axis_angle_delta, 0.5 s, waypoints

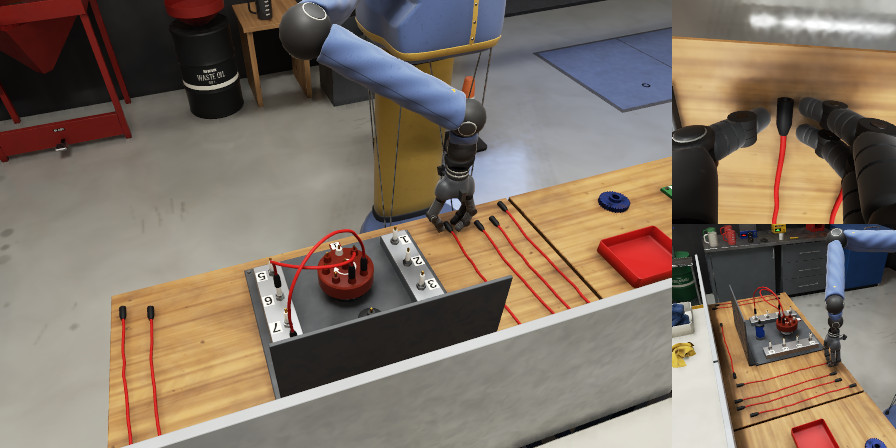R 673 -244 22, -1 -1 -100, -1 100 -1, 27, tips 0 -25 177, 15 24 178, -15 24 178. Base. Camera 1611 -833 1003, -72 19 -67, 29 95 -4

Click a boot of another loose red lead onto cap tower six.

position: 0.0 0.0 0.0; rotation: 0.52 -0.85 -0.06 0.1; gripper: 1.6; thumb: 0.0 0.5 0.0; index: 0.0 -0.5 0.0; middle: 0.0 -0.5 0.0
base: 0.0 0.0 0.0
